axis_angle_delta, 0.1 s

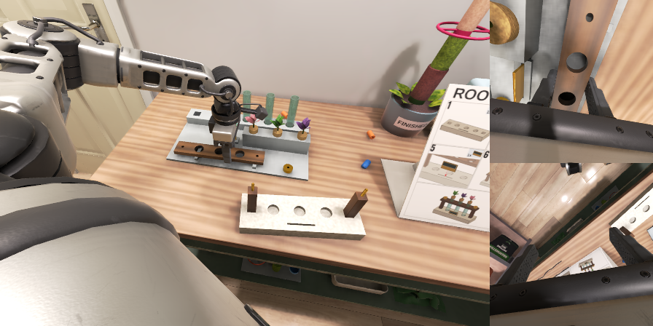R 296 -170 321, 0 0 -100, 0 100 0, 110. L 403 361 31, 0 0 -100, -86 -50 0, 43. Base. Head 40 49. Camera 100 50 482, 50 42 -75, 64 -77 0

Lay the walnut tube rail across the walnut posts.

left position: 0.0 0.0 0.4; gripper: 3.9
